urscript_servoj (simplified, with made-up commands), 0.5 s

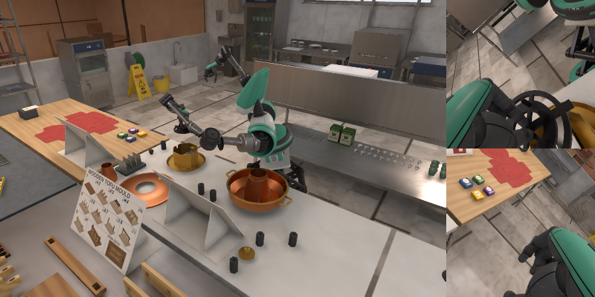R joints 157 52 -81 93 93 -115 52, 450 -259 417, 1 0 -100, 97 -25 1, 28, tips 15 17 124, 15 77 125, 7 43 74, -10 40 66, -21 39 60. L joints 119 32 -68 62 127 -112 -69, 539 147 250, 0 0 -100, 48 88 0, 0, tips 15 -35 126, 16 -55 126, 7 -45 62, -10 -43 56, -22 -42 51. Torso joints 133. Base. Camera 71 1695 981, 13 -87 -48, -99 -15 0
right: servoj([2.7321, 0.9162, -1.4131, 1.6226, 1.6183, -2.0126, 0.9048])
right: rq_move(180)
right: set_thumb([0.015, 0.017, 0.124])
right: set_index([0.015, 0.077, 0.125])
right: set_middle([0.007, 0.043, 0.074])
right: set_ring([-0.010, 0.040, 0.066])
right: set_little([-0.021, 0.039, 0.060])
left: servoj([2.0698, 0.5577, -1.1919, 1.0820, 2.2108, -1.9585, -1.2055])
left: rq_move(255)
left: set_thumb([0.015, -0.035, 0.126])
left: set_index([0.016, -0.055, 0.126])
left: set_middle([0.007, -0.045, 0.062])
left: set_ring([-0.010, -0.043, 0.056])
left: set_little([-0.022, -0.042, 0.051])
set_torso([0.133])
set_base([0.000, 0.000, 0.0000])

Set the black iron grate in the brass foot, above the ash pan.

right: rq_move(178)
right: set_index([0.015, 0.076, 0.125])
right: set_ring([-0.010, 0.040, 0.065])
right: set_little([-0.021, 0.039, 0.059])
left: servoj([2.0223, 0.5892, -1.1894, 1.1382, 2.1949, -1.9255, -1.2154])
left: set_thumb([0.020, -0.075, 0.105])
left: set_index([0.025, -0.016, 0.104])
left: set_middle([0.007, -0.045, 0.063])
left: set_little([-0.022, -0.042, 0.050])
set_base([0.000, 0.000, -0.0001])
